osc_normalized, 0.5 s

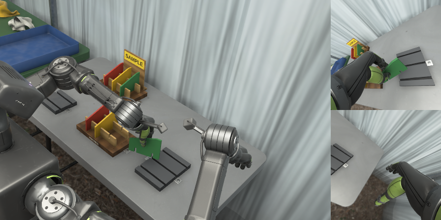R 417 -444 243, 0 -1 -100, 100 -1 0, 96, tips 15 -12 123, 21 106 124, 4 106 125, -13 107 122, -28 104 102. L 445 -129 129, 4 1 -100, -94 -32 -4, 0, tips 15 -39 124, 23 -54 125, 7 -54 125, -10 -41 57, -21 -41 52. Base. Camera -253 -701 945, 65 47 -60, 64 -76 11

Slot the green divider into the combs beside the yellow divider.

[0.000, 0.000, 0.000, 0.000, 0.000, 0.000, -1.00, 0.000, 0.000, 0.000, 0.000, 0.000, 0.000, 0.000, 0.000, 0.000, 0.000, 0.000, 0.000, 0.000, 0.000, 0.000, 0.059, 0.316, 0.047, 0.000, -0.002, 0.563, 1.00, 0.000, 0.000, 0.000, 0.000, 0.000, 0.000, 0.000, 0.000, 0.000, -0.006, -0.005, -0.004, 0.000, 0.000, 0.000, 0.000, 0.000, 0.000]
